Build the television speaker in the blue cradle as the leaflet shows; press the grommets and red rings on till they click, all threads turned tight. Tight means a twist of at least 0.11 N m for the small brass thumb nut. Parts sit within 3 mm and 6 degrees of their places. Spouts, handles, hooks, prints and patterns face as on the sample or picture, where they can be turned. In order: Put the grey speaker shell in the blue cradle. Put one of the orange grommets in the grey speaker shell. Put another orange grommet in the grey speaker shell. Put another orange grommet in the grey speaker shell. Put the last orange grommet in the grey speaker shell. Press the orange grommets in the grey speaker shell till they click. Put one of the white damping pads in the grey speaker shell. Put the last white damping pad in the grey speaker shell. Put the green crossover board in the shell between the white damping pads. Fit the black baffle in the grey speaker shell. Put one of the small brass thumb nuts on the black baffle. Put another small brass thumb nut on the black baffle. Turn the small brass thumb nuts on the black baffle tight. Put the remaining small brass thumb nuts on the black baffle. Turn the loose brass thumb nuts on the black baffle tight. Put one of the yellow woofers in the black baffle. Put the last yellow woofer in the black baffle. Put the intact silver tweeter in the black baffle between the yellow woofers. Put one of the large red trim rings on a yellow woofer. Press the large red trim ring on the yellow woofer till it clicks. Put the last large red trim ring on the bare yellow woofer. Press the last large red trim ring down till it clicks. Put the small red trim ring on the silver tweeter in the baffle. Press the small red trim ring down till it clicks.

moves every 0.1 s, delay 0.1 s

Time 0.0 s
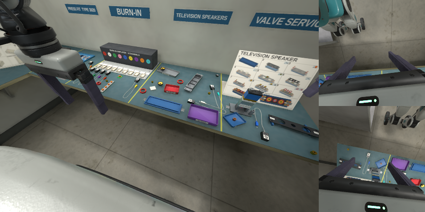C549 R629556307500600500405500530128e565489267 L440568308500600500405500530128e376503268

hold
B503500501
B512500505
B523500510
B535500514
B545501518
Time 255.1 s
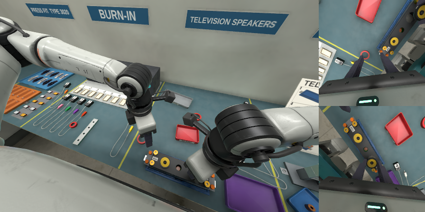C549 R531604270500600500585500552041e606530267 L487604300500600500537500407065e414522314

hold
R500502500 L499501501
R500510500 L492505508500502500500
R500519501 L485509515500505500500
R500521501 L482510517500507500500
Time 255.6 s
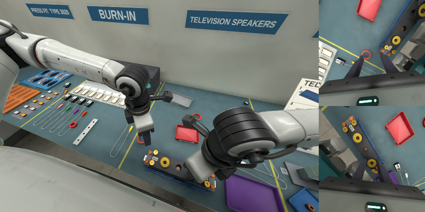C549 R531607270500600500585500552041e606531267 L484605302500600500534500406065e413523314

R500517500 L484509516500506500500
R500513499 L490506509500504500500
R500509500500500500510
R500505500500500500509
hold
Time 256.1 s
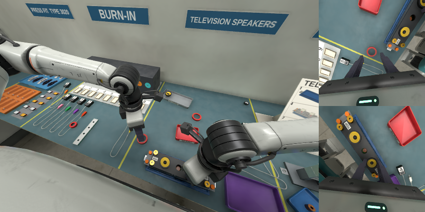C549 R531615270500600500586500552041e605537268 L479608307500600500527499404065e405526311

R500500500
R500499500
R500495500
R502488501500500500490
R508478504
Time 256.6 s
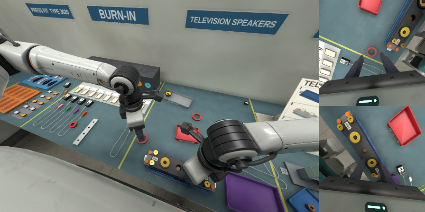C549 R531614270500600500585500552042e605536268 L479608307500600500527500404065e405526311

R517471507500500500497
R531478514
R542490519e532494465
R538497517e526497469
R527499512 Le501496500
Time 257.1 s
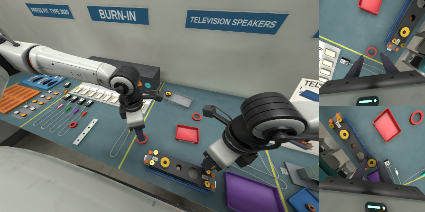C549 R546604277500600500586500552041e616531256 L479608307500600500527500404065e405526311

R514500506
hold
hold
hold
hold
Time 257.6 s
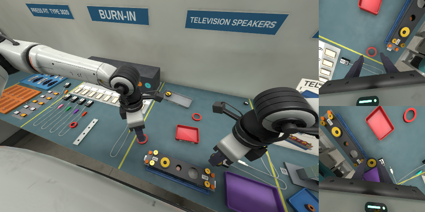C549 R551604279500600500585500552041e621531251 L479608307500600500527500404065e405525311

hold
hold
L501500500
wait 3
R513500505 L500513500
R527500510 L500526500
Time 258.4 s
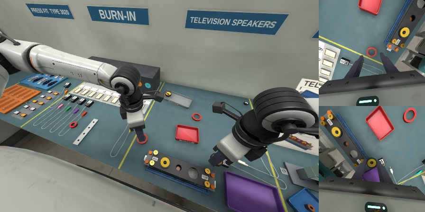C549 R552604280500600500585500552041e620531251 L479609307500600500527500404065e406525311

R540500514 L500533500
R548500517 L500533501
R551500518 L500525500
R552500519 L500515500501500500482
R552499519 L500507500
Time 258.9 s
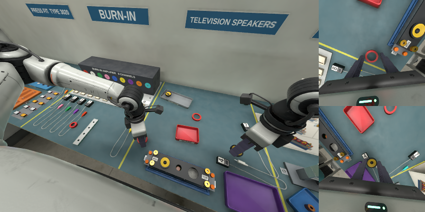C549 R576604288500600499586501552041e628533237 L479625307500600500527500404065e408533313

R551499519
R551500519
R550500518
R541500514
R529500510e500497499
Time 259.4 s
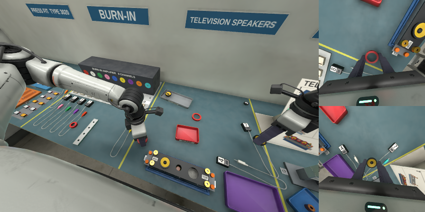C549 R603604299499600499586501552041e631534229 L479626307500600500527500404051e408534313

R515500506 L500500500500500500494
L500498500
L500488500e499490499
L500476500
L500463500
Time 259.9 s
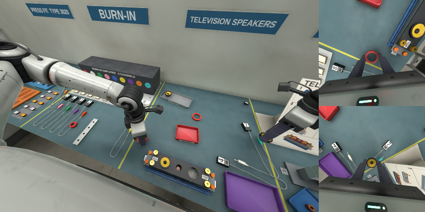C549 R609604301500600500585500552041e631533229 L479622307500600501527501404051e408532313

R500500500 L500456500
L500462500
L500473499
L500486500
hold
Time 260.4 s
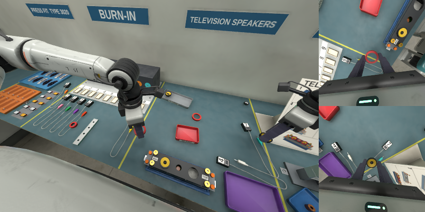C549 R609604301500600500585500552041e631533229 L479603307500600501527501404051e405524310

L500500500
hold
B499500501
B498500511
B496500528
B495500543
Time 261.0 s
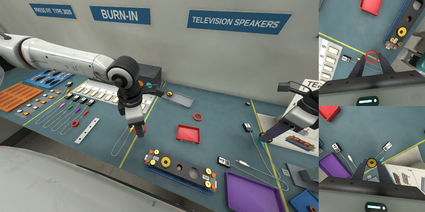C549 R609604301500600500586500552041e631533228 L479603307500600500527500404051e406523312

R498499501 L498500500 B494500548
B495500542
B496500527
L501500500
R502501499 L502500500
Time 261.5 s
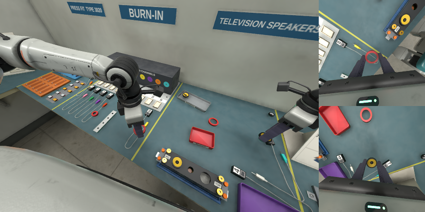C549 R609604301500600500586500552041e631533229 L479603307500600500527500404051e405523310

hold
hold
hold
R500500507501504501500
R500501514503509501500
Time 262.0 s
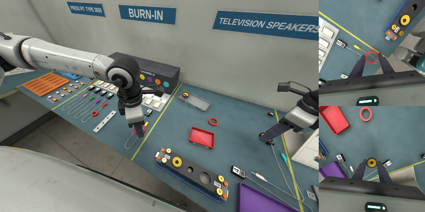C549 R609604301500600500586500551041e631533229 L479603307500600500527500404051e405523310

R500502521504514502500
R501502526505517502500
R502502527505518502500
R504502526505518501500
R507501525506518501500
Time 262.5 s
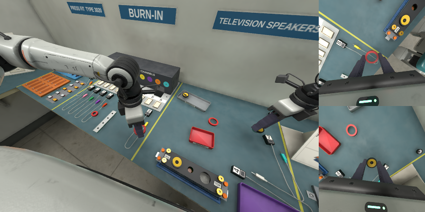C549 R610605314497600508597501524041e629534234 L479603307500600500527500404051e405523310

R509501524506518500500
R510502522506517500500
R513502520506517500500
R516501518506518499500
R518500517506518499500
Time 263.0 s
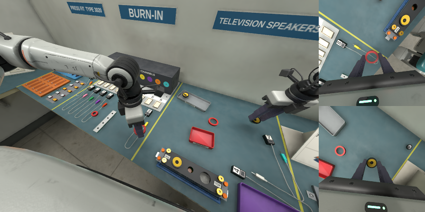C549 R616606326501598519600500490041e627536239 L479603307500600500527500404051e405523310

R519501516506518499500
R522501514506518498500
R525501512505517498500
R526500511505517497500e498497503
R526500511505518497500
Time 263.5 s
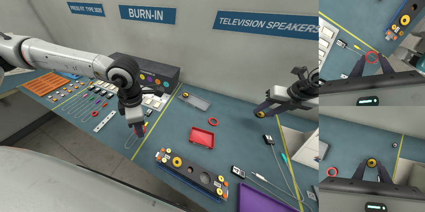C549 R628606334512596526591500458041e626537241 L479603307500600500527500404051e405523310

R527500510505518497500
R528501510505518496500
R527500510505518496500
R526500510504518496500
R527500509503518496500
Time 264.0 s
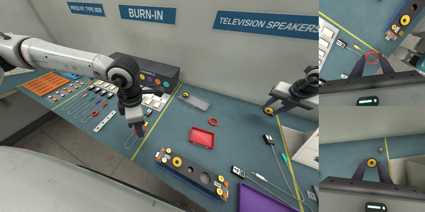C549 R642606340527592528571501429041e624536245 L479603307500600500527500404051e405523310

R527500509503517495500
R528500509504517495500
R527500508503518495500
R526500508502518495500
R521500507502514495500
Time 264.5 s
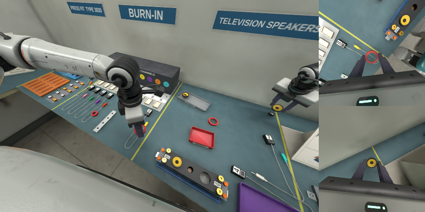C549 R657607345543588521543500410041e617538255 L479603307500600501527501404051e405523310

R514500504502510496500
R508499502
R503499501500501499500
hold
hold
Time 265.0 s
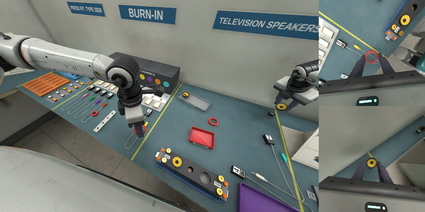C549 R663607346549585516531500405041e611540263 L479603307500600500527500404051e405523310

R491502497499498503500
R482504494498496507500
R475506491496494510500
R470507489495493512500
R468507488495493513500
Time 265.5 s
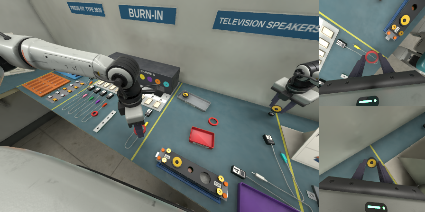C549 R654609343538591515538500407041e614539260 L479603307500600500527500404051e405523310

R468507488494493513500
R468507487494492512500
R467507487494492512500
R468507487493493512500
R468507487492493512500
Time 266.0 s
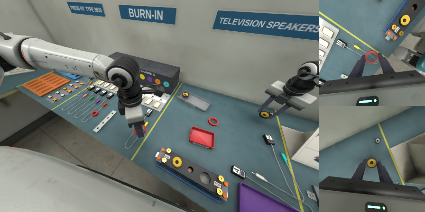C549 R637612336515599509550500414041e617540256 L479603307500600500527500404051e405523310

R470509488493494510500
R474511489495495508500
R481512491
R489512494499499502500
R494510497
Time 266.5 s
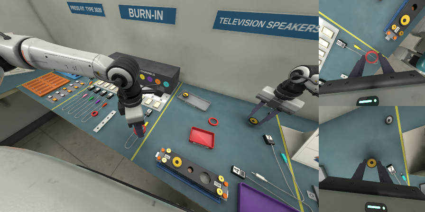C549 R623618330501600500558500418041e617543256 L479603307500600500527500404051e405523310

R497508499500500500515
hold
R500501500
hold
hold
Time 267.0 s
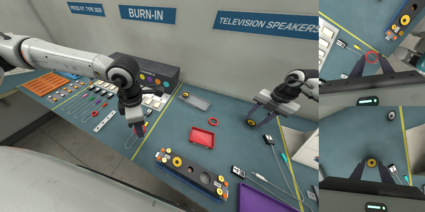C549 R622621330500600500558500418056e617544255 L479603307500600500527500404051e405523310

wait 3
R499502500
R499504499500500500482
R499504499
hold
hold
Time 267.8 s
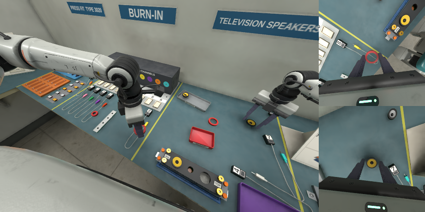C549 R622622330500600500558500418056e617545255 L479603307500600500527500404051e405523310

hold
hold
R500498500
R500487500500500500496
R500475500
R496463498500499500500
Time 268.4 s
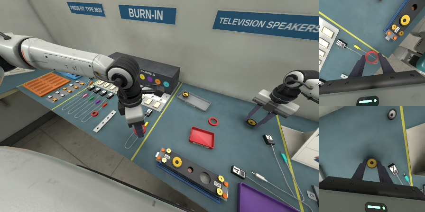C549 R622620329500600500558500418041e618544255 L479603307500600500527500404051e405523310

R491458493499496500500
R479470484499490501500e510483485 Le500499500
R468487475500485501500
R463497471500482500500
R462500470499482501500
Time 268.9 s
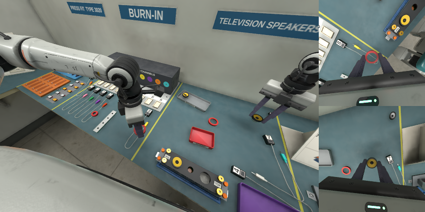C549 R613604323501600501569500427041e623536248 L479603307500600500527500404051e405523310

R462501470499482501500
R462501470499482501500
R461501471499482501500
R461501471499482500500
R462501470499482500500
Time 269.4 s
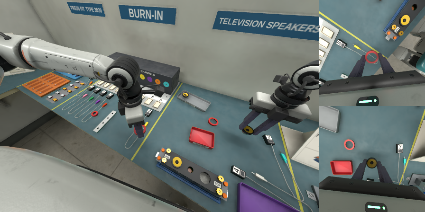C549 R592604307500600501589500455041e627536240 L479603307500600500527500404051e405523310

R462500470499482501500
R462500471499482501500
R462500471499482501500e497497506
R461500471499482501500e496497509
R462500471500482501500e493498512
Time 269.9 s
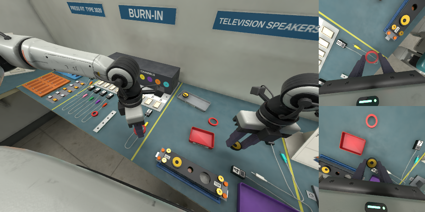C549 R572605290501600500599499488041e627537240 L479603307500600500527500404051e405523310

R462501471500482500500
R462500471500482500500
R462499472499482501500
R464500473499483501500
R471500477499486501500
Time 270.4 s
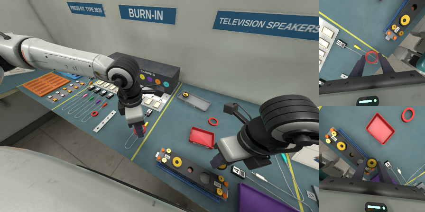C549 R551604274501600500597499523041e621536250 L479603307500600500527500404051e405523310

R479500484500490501500
R489500492
R497500497499499500500
hold
R500500500500500500500
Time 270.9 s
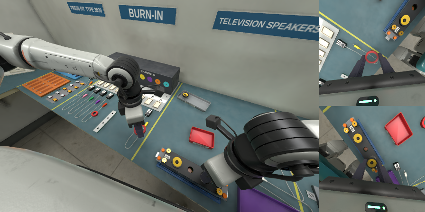C549 R541604267500600500593500537041e616536257 L479603307500600500527500404051e405523310

R500502501
R500511501
R500520501
R500520500
R500517500e500506500
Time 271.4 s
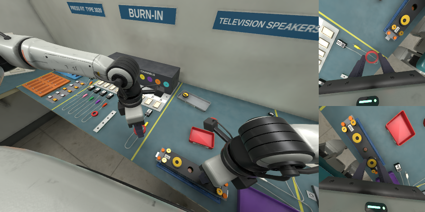C549 R541609267500600500593500537041e616539258 L479603307500600500527500404051e405523310

R500513500
R500509500500500500510
R500505500500500500509
hold
hold
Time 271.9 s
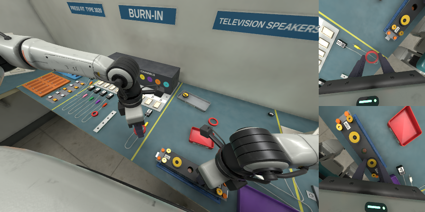C549 R541616267500600500593500537041e615542258 L479603307500600500527500404051e405523310

hold
hold
R501499500
R501495500
R501489501
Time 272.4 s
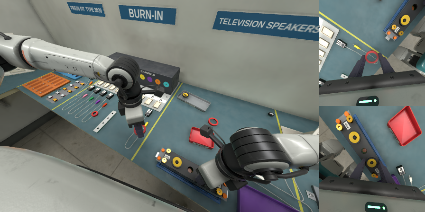C549 R541615267500600500593500537050e616542257 L479603307500600500527500404051e405523310

R507478505501503500500
R516472511502507501500
R529481520504511501500
R540494528505515501500
R545500531506518501500
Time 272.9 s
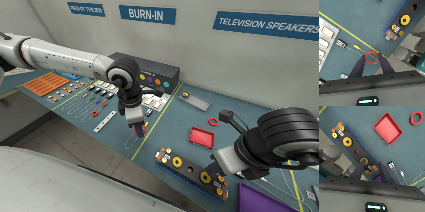C549 R551605274499600504597500525050e622536250 L479603307500600500527500404051e405523310

R545501531506518501490
R545501531506517500500
R546502532506517499500
R546502532507518499500e506500481
R546501531507518499500e504498484
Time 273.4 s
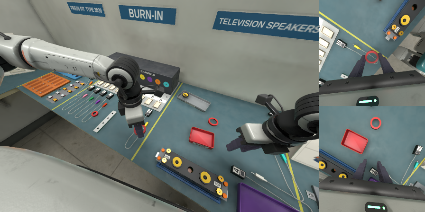C549 R576606291501599515600500492040e630538231 L479603307500600500527500404051e405523310

R546500531507517498500
R546501530506517498500
R546501530506518497500
R547501530506518497500
R547500531506517497500
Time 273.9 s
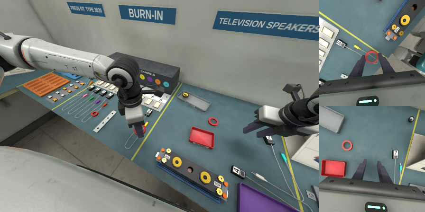C549 R601606308511596524591500459040e632538226 L479603307500600500527500404051e405523310

R547500531506517496500
R546501530505517496500
R546501530505518496500e495498517
R547500530505518495500
R547499530505517494500
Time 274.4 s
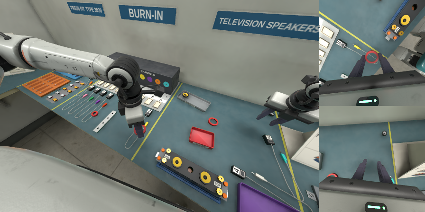C549 R628607325526593527572500431040e630539233 L479603307500600500527500404051e405523310

R546500530505517494500
R546501529504517495500
R546501529504517495500
R544500529503517494500
R536499523502514494500
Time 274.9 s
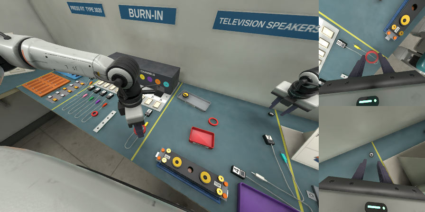C549 R654607340542588522546500411040e622541249 L479603307500600501527501404051e405523310

R525499517502510495500
R513500509
R503500505501501499500
hold
hold
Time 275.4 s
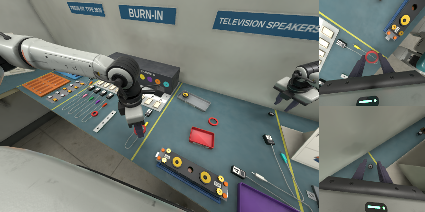C549 R663607346549585518534500406040e612542262 L479603307500600500527500404051e405523310

R499500500
hold
R500506500
R499517500
R498527500
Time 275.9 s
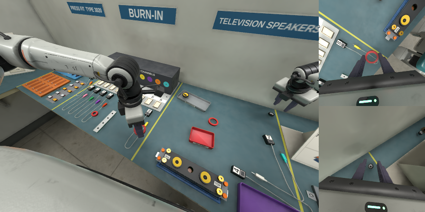C549 R663609346549585518534500406040e612543262 L479603307500600500527500404051e405523310

R498532500
R499528500
R499518500
R500508500
hold
